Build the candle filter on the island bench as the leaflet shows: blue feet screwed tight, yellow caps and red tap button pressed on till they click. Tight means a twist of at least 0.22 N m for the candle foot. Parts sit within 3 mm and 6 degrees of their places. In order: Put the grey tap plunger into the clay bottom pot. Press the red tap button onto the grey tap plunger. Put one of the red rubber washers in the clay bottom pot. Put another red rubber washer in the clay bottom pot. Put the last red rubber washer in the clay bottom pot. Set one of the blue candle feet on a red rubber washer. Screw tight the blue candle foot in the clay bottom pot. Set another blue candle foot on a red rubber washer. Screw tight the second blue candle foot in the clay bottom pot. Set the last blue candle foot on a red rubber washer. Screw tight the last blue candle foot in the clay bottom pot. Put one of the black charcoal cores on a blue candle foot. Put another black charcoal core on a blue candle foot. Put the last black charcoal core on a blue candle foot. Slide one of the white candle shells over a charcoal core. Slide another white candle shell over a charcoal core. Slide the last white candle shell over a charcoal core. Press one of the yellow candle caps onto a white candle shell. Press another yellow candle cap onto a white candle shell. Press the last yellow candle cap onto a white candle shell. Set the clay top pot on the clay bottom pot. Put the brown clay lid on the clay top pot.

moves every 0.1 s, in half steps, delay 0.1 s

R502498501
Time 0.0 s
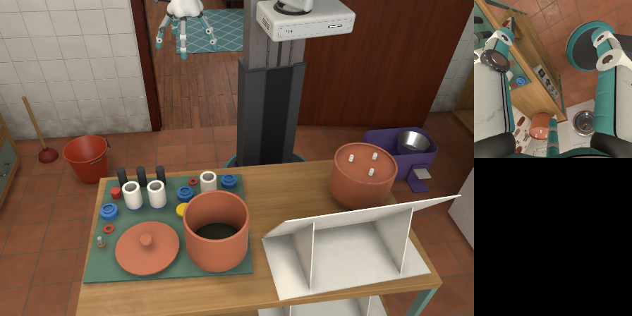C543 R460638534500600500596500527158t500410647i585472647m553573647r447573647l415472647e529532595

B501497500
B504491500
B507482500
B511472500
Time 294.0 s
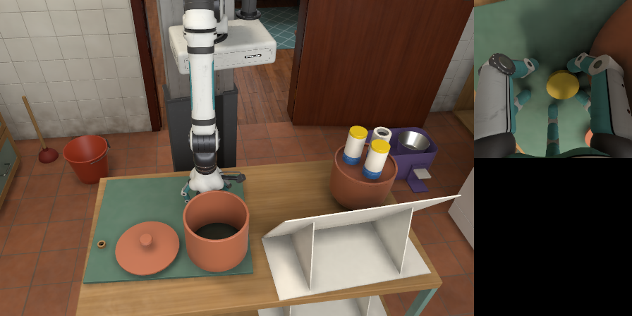C543 R477725444500600500414500449077t500453646i544486646m527538647r473537646l456486647e475567482

hold
Rt500503500i497501500m498497500r502498500l504501500
Rt500507500i494502500m496494500r504495500l507502500
Rt500510500i491503500m494492500r506492500l505502500
Rt500505500i496501500m497496500r503496500l505502500
Rt500505500i496501500m497496500r503496500l505502500
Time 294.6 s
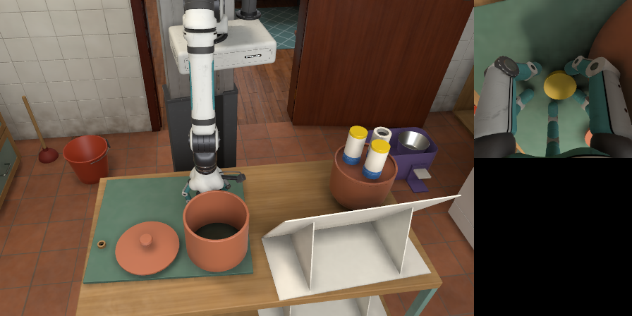C543 R477725444500600500414500449060t500462646i537488646m523531647r477531646l463488647e475567482

Rt500502499i497501499m497496499r502497499l504501499
Rt500511496i485505495m491487494r509488495l514505494
Rt500501500i499500500m499499500r501499500l501500500
Rt500503500i496501499m497496499r503496499l505502499
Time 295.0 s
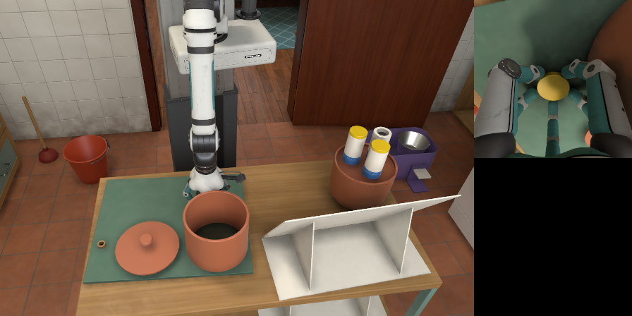C543 R477725444500600500414500449046t500468645i530490644m518525644r482525644l470490644e475567482

Rt500505499i493502498m495493498r504494498l509503498
hold
Rt500503499i496502499m497496498r502497499l505502498
Rt500501500i499501500m499498499r500499500l502501499
Rt500504499i495502499m496495498r503496499l506502498
Rt500509496i488504495m492489494r507490495l513504494
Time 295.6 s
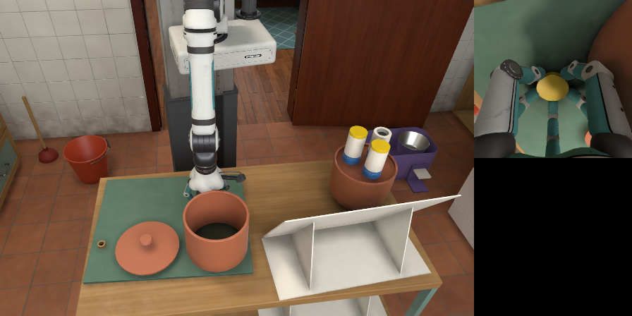C543 R477725444500600500414500449044t500469645i529490645m517524645r483524644l471491645e475567482

Rt500511495i485505493m490486493r509488493l516505493
Rr509488494
R499492502t500510496
R499480502i486505494
R499460502r508489494
R500444503
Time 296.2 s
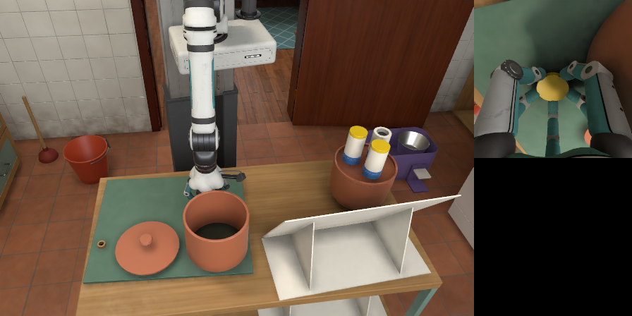C543 R477721444500600500414500449044t500469645i529490645m517524645r483524645l472491645e475564484

R499432502
R499428502
R499430502
R499436502
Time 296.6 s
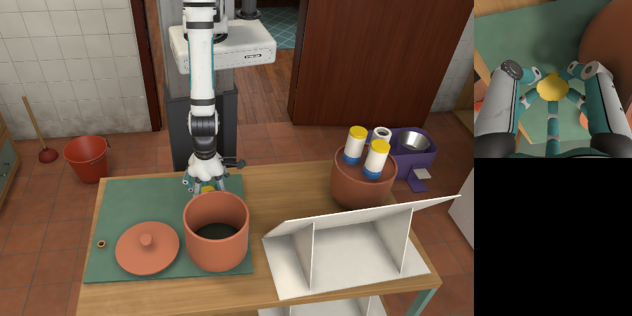C543 R477706445500600500414500449044t500469645i529490645m517524645r483524645l472491645e475554493

R499452502
R499476502
hold
hold
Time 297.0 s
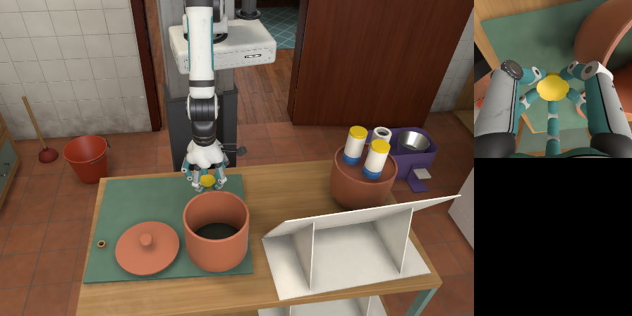C543 R477700444500600500414500449044t500469645i529490645m517524645r483524645l472491645e475550497

hold
R521478506500498500500
R548460510500494500500
R574452515500488500500
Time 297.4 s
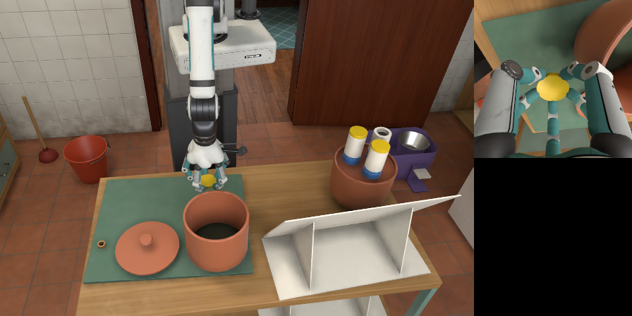C543 R481696445500600500415500447044t500469645i529490645m517524645r483524645l472491645e477547500

R589454519500484500500
R595456519500482500500
R595456519501482498500
R593456517501482498500
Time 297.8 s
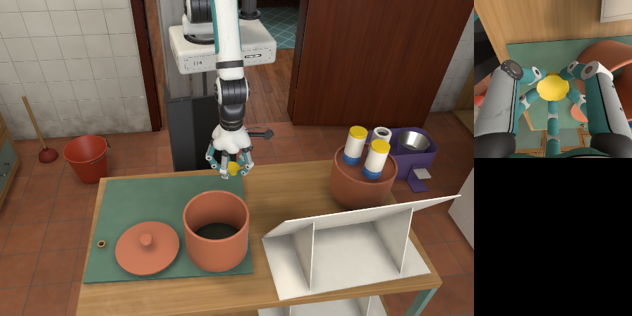C543 R499688448499600500421499438044t500469645i529490645m517524645r483524645l472491645e485542509

R593458517501482498500
R595458519501480498500
R595458519500480497500
R596460520500482497500m492486493r509489494l514505494
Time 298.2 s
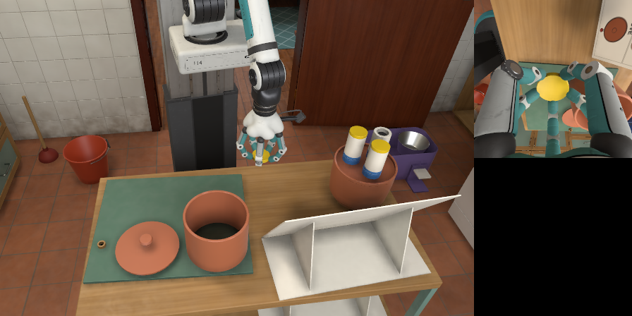C543 R520679452500600500431500428044t500469645i529490645m517524645r483524645l472491645e492540515

R596462520501482498500
R596466520501482498500
R595466519501482498500
R596468520501482498500
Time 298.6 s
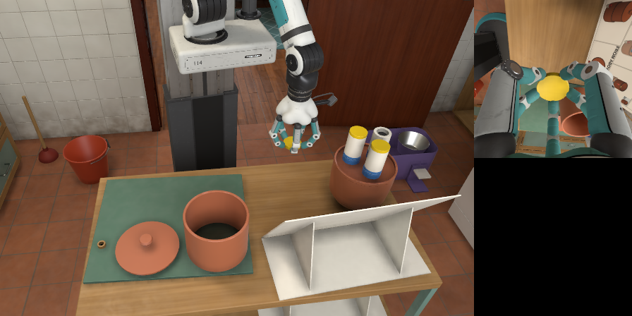C543 R541671456500600500441500419044t500469645i529490645m517524645r483524645l472491645e499540519

R599470520498482499500
R599472520498482499500
R599472520501482498500
R599474520501482498500
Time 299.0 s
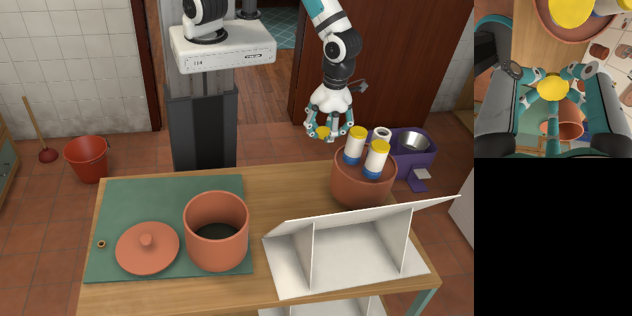C543 R566664460500600500454500411044t500469645i529490645m517524645r483524645l472491645e507543520

R599476520500482497500
R599476520500482497500
R598478521501482498500i486507494l514504494
R596490520500486500500
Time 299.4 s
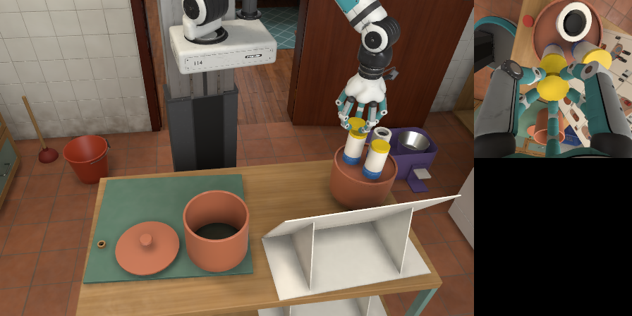C543 R588660464500600500467500406044t500469645i529490645m518524645r483524645l472491645e517548520

R588506518498490499500
R559532513
R528548507
R506536502
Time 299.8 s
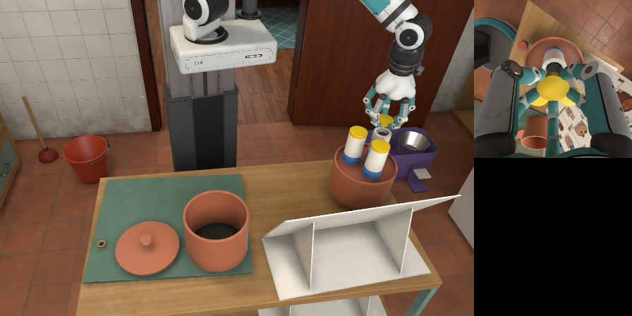C543 R602664467500600500471500404044t500469645i529490645m517524645r483524645l472491645e526556519

hold
hold
hold
hold
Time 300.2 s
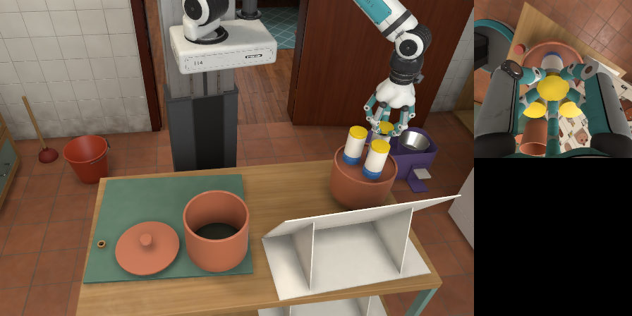C543 R602667467501600500471500404044t500469645i529490645m517524645r483524645l472491645e527557519

hold
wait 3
R496506505501498498500
R496514505503498500500
R496520505
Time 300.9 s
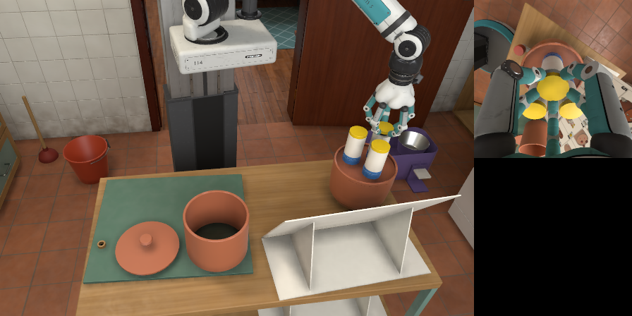C543 R602670467501600501472501404044t500469645i529490645m517524645r483524645l472491645e527558518

R496520502
R496512502
R496508502
hold
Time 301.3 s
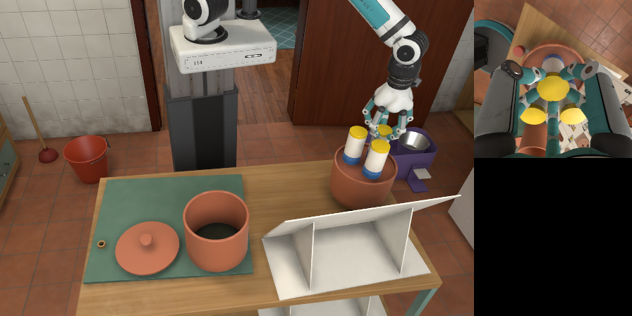C543 R602671467501600501472501404045t500468645i530490645m518525645r482524644l471490645e528559518

hold
R496506502t500505498i493504497m496493497r504495497l507502497
R496504502t500501500i499500500m500499500r500499500l501500500
R496502502t500499500i501500500m500501500r500501500l499500500
R496500502
Rt500499500i501500500m501500500r500501500l499500500
R496498502t500499500m501500500r499501500
R496496502i501500500
R496494502
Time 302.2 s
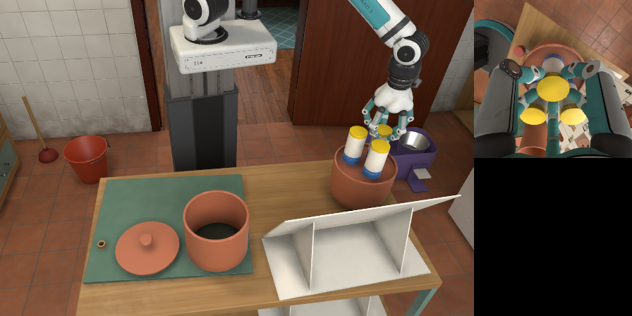C543 R602671467501600501472501404049t500467645i532489645m519526645r481526645l470490645e528558518

R496492502
R496486502
R488462499
R478442493
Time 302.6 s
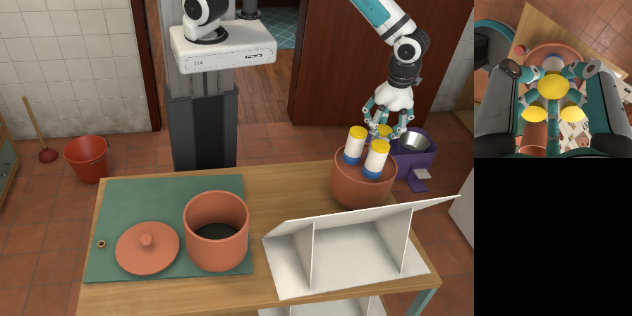C543 R601667467501600501472501404049t500467645i532489645m519526645r481526645l470490645e526557518

R458450482t500499500m501502500r499501500l498499500
R447474476499500502500t500498501i502500501m502503501r498503501l497499501
R462492483t500497501m502503501l496499501
R487498494499500502500i502499501m502503501r498503501l497499501
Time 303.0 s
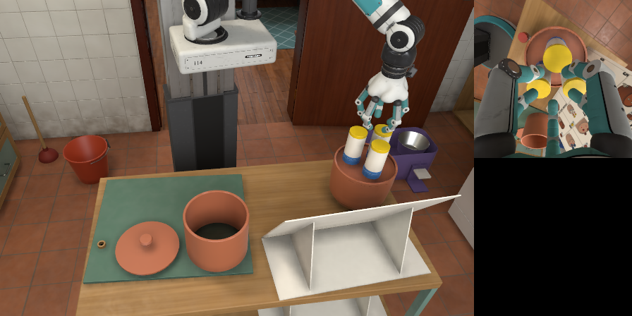C543 R593661463501600500472500404053t500465646i533489646m521528646r480528645l467489646e521552519

Ri502499501r499502501l498499501
hold
Rt500499501r499501501l498499501
R496496502t500487503i512496503m507510503r492510503l488496503
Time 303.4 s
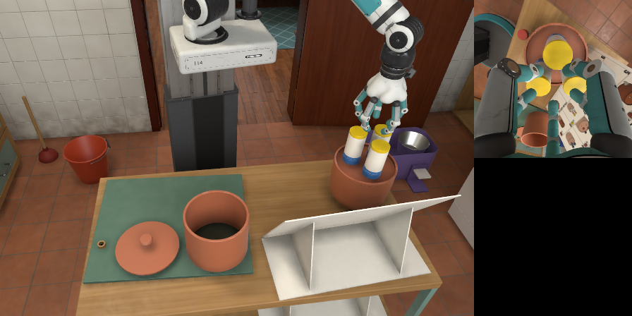C543 R593661463500600500472500404057t500463646i535488647m522530646r479530646l465488646e521552519

Rt500460502i538488502m523533502r476532502l462488502
Rt500437491i561480492m538553491r463551492l438480491
Rt500437480i563480480m540554480r461554480l436479480
Rt500459480i544486479m527537479r473538479l456486479
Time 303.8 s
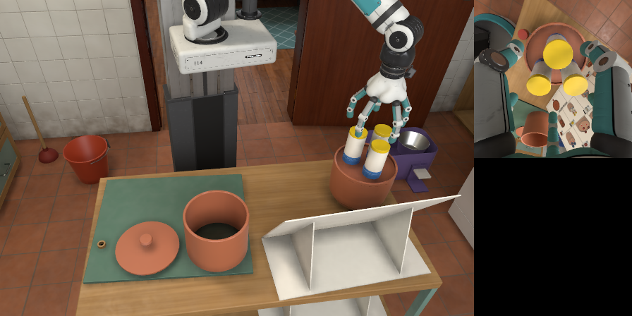C543 R593661463500600500472500404158t500395637i598468639m562584638r439584639l400467639e521552519

Rt500480486
hold
hold
Rr499501499
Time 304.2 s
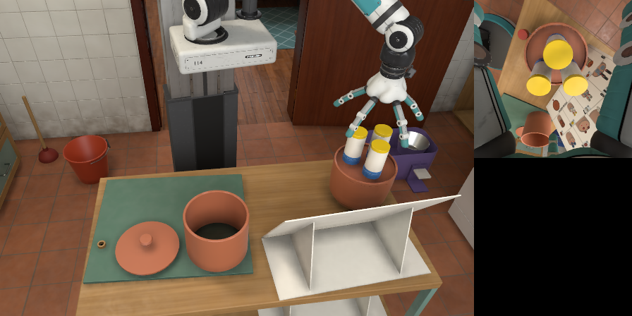C543 R593661463500600500472500404158t500383627i612464629m568594630r431595629l388464629e521552519

R493498499t500502501i499500501m499498502r501498502l501500501
R469500488500506500500t500506504i495502503m496495503r504495504l505502503
R440504473500512500500t500509507i491503505m494492506r506492506l509503505
R416510462500518500500t500510509i489504507m493491507r507490507l511504507
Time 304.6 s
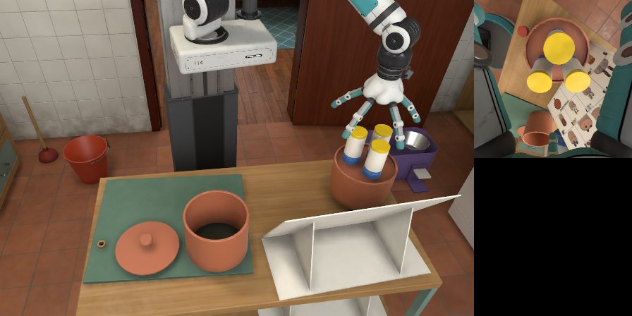C543 R587662460500600500468500405158t500388631i607465633m565589634r435590633l393465632e518550518

R405516456500520500500t500510508i490503507m497496504r505492506l510503507
R401520455500522500500t500505503i496501503m497496503r502497502l504501503
R401522455500522500500t500504502i496501503m498497502r502497502l504501503
R401522455500522500500t500504502i493502503m496494504r504495503l507502503
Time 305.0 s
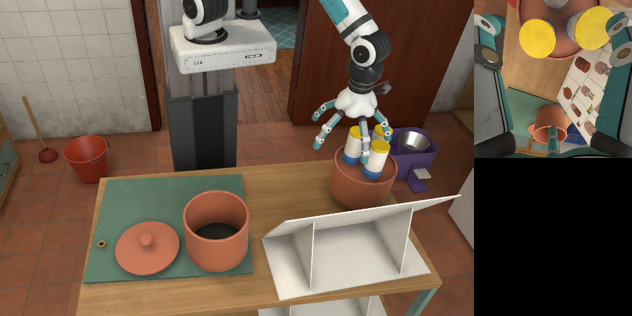C543 R567666450500600501453501412158t500397638i599468638m560583638r439584638l401468638e510548514

R401522455499522502500t500499499i498501501m500500501r500500501l502501501
R400520452499522502500t500498499i498501501m500500501r500501500l502501501
R401520455499522502500t500506503i489504506m494491505r506492505l511504506
R401522455500522500500t500499500i502499500m500500499r500500501l499499500
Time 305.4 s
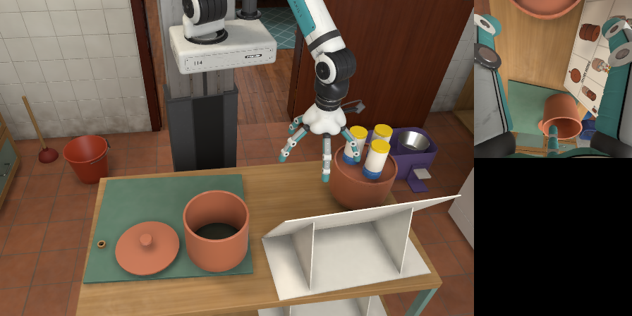C543 R546671440500600500439500421158t500398639i593470641m559581641r441581640l406470641e502547509

R401524455500522500500t500499500i501500500m499499500r501499501l499500500
R402524453499522502500t500498499i506498496m504505497r497504497l494498496
R401524455499522502500i503499498
R402524453497522500500
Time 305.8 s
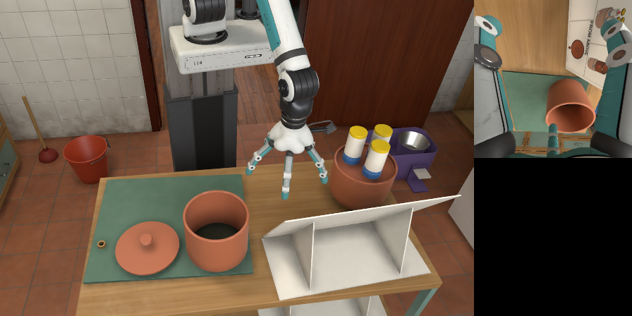C543 R522677428500600501425501434158t500398639i596469640m560582640r441582639l404469639e495549502

R402524453497522500500
R401524455500522500500
R401524455500522500500l499500500
R401526455499522502500
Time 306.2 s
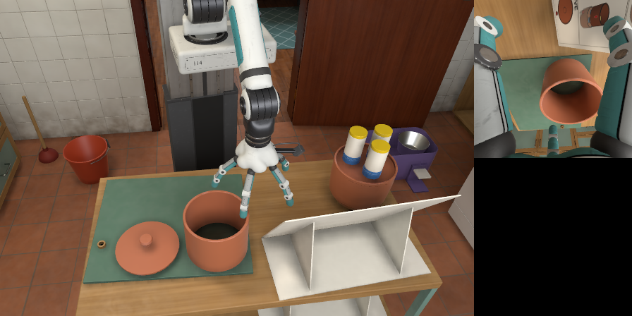C543 R501683418501600501415501447158t500398639i597469639m560582640r440582639l403469639e486553495

R404526457499522502500
R416522462499518502500
R431516468499514502500
R460508483499510502500
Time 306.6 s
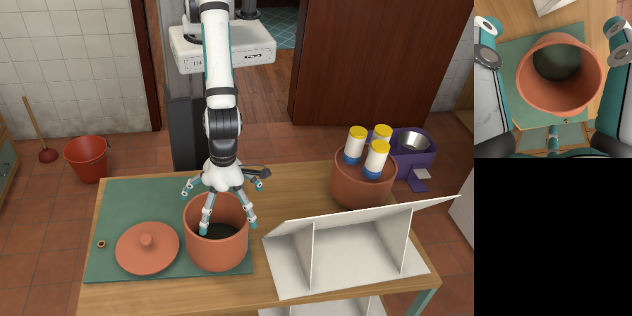C543 R486687410500600500410500457158t500398639i597469639m560582640r440582639l403469639e479559488

hold
hold
hold
hold
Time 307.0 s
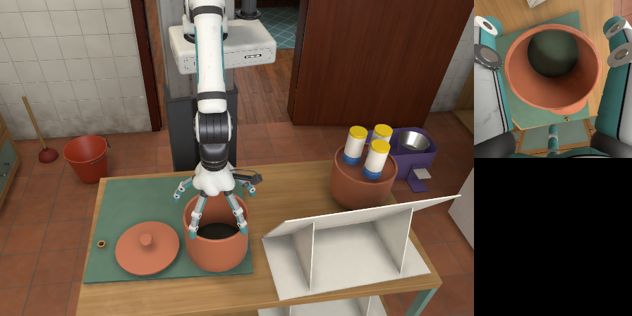C543 R484688410500600500409500459158t500398639i597469639m560582640r440582639l403469639e478560488

hold
hold
hold
R500498503
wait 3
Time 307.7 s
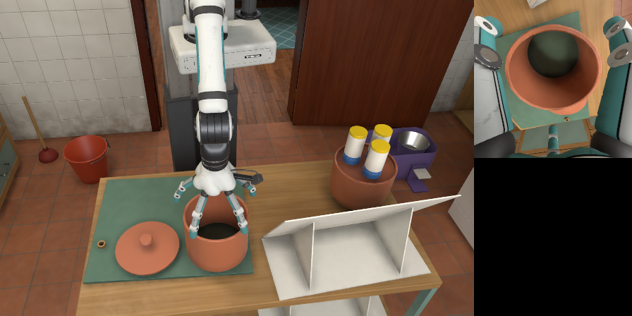C543 R485688410499600500409499459158t500398639i597469639m560582640r440582639l403469639e478560488

R497522500
R497542500
R499544502
R499530502
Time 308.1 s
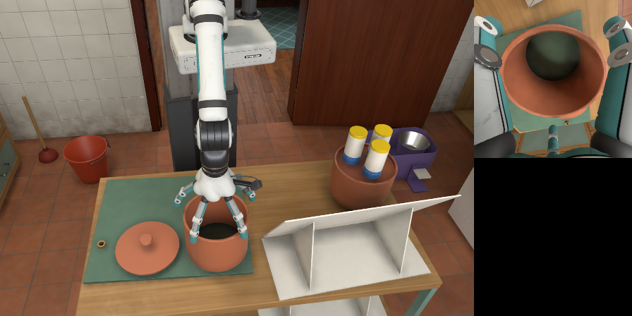C543 R484695410499600500409500459158t500398639i597469639m560582640r440582639l403469639e478563485

R499516502
hold
hold
hold
Rt500502502i496501503m497497503r501498502l503500502
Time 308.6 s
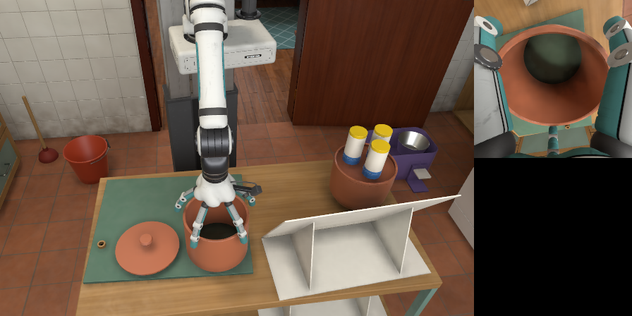C543 R484697410499600500409500459158t500399639i596469640m560582640r440582639l403469639e478565484

Rt500503503i495501504m496496504r502497503l504501503
Rt500503503i494502504m496495504r502497503l504501503
Rt500504503i493502504m496494504r503496503l504501503
Rt500505503i493502504m496494504r503495504l504502503
Rt500505502i494502503r503495503l505502503
